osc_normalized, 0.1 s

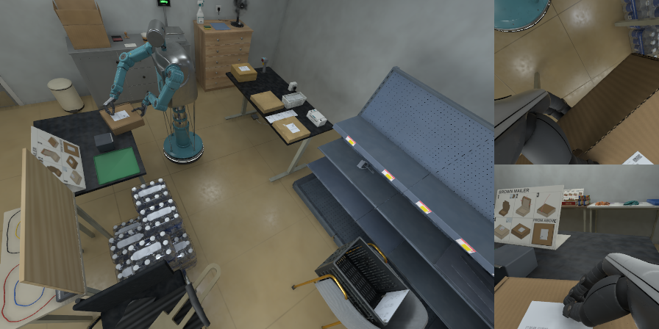R 563 -12 839, 0 68 -73, 100 0 0, 0, tips 15 41 125, 21 51 126, 4 48 124. L 401 -23 785, 97 22 -3, 3 1 100, 61, tips 15 -11 124, 21 -86 125, 4 -87 125. Base. Camera 429 1678 2104, -42 -46 -78, -85 50 16

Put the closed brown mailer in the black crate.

[-0.070, -0.013, -0.004, 0.000, 0.000, 0.000, 1.00, 0.000, 0.000, 0.000, 0.000, 0.000, 0.000, 0.000, 0.000, 0.000, 0.000, 0.000, 0.000, 0.000, 0.000, 0.000, 0.05, 0.000, -0.010, -0.007, 0.000, 0.006, -0.003, 0.000, 0.006, -0.003, 0.000, 0.000, 0.000]
